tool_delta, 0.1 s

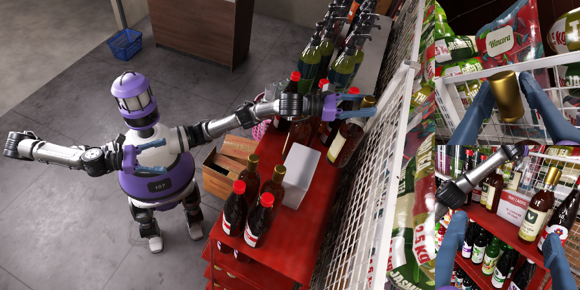R -169 740 530, 99 0 13, 13 0 -99, 100. L 423 546 566, 96 -19 -19, -19 0 -98, 32. Camera 2326, 1 79 61, 100 -1 0

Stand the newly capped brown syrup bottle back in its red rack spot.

R501499498500500500500 L492505498504499501468
